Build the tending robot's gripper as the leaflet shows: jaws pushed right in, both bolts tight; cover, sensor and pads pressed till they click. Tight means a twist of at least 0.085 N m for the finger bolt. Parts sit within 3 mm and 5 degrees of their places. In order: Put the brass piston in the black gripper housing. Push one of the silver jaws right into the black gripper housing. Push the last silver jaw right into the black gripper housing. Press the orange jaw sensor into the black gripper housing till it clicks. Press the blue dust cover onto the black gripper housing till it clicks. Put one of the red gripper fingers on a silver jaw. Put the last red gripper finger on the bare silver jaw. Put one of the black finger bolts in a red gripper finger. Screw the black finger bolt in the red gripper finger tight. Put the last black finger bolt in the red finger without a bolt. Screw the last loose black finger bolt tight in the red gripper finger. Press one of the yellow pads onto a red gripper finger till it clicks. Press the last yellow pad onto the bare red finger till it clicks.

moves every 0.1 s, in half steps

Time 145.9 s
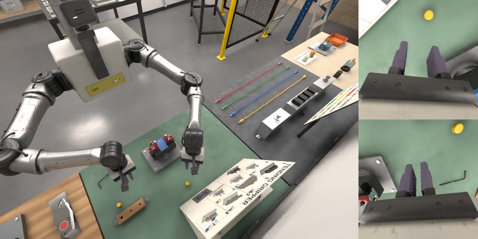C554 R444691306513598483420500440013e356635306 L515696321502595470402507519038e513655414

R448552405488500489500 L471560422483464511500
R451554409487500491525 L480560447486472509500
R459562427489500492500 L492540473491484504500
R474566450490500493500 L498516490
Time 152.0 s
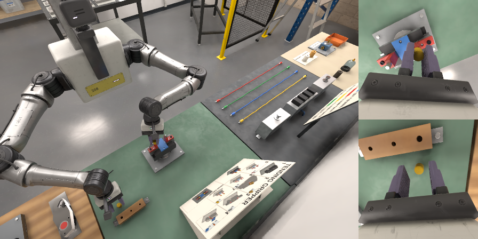C554 R431709282521593471419500441038e343645305 L471679344502592460400500495018e521650425

hold
hold
hold
L500498500500502500515
L500500500500500500509
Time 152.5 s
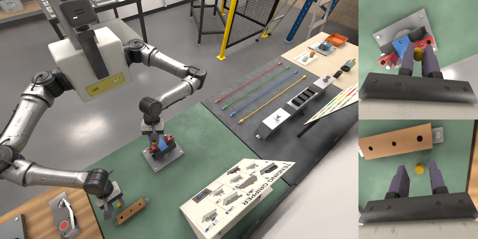C554 R431709282521593471419500441038e343645305 L471679344502592460400500495018e521650425

hold
hold
L500500500
hold
hold
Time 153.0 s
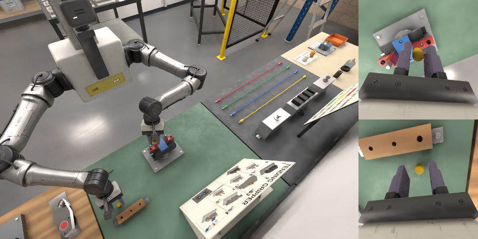C554 R431709282521593471419500441038e343645305 L471679344502592460400500495027e521650425

hold
R499516502 L506470505500498500500
R499532502 L518444514500492500500
R501540503 L546446533502482501500
R502532501498500499462 L572472551504472502540
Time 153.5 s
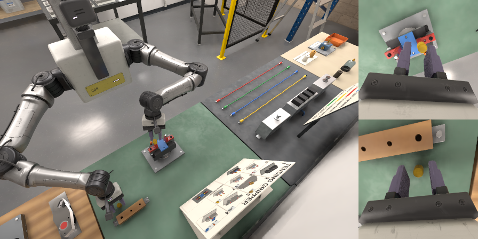C554 R431714282521593471419500441038e344647305 L475671347504592461401500489027e523646428

R501518503 L586490563504466500540
R499508502500500500500 L588498564504466500540
L586502563504466502540e530492586
L588502564504466502540
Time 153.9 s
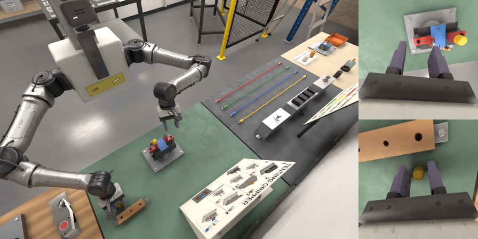C554 R431717282521593471419500441030e344649306 L492670360512593465406499466046e529645444

L588502564504466500540
L588502564504466500539
L588502564504464502500
L587502566504464502500
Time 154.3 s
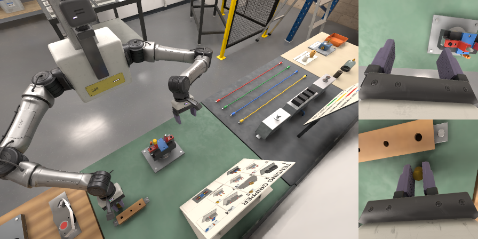C554 R431717282522593471419500441018e344648306 L510670374519594471417500444082e532644461

L584502564504466502500
L574502557504472502500
L547500536502482501500
hold
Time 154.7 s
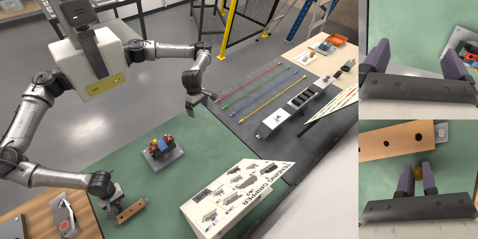C554 R431717282522593471419500441018e344648305 L525670385523595477430500429094e532644474

hold
L499500497
R502494501
R504460505
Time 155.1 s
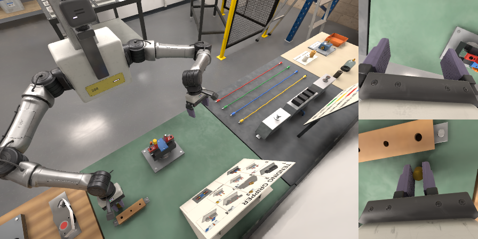C554 R431716282521593471419500441018e344648306 L525670385523595477430500428094e532644474

R508422511
R517400523e502448496 Le500502500
R528402537e516446499 Le500492500
R542410554
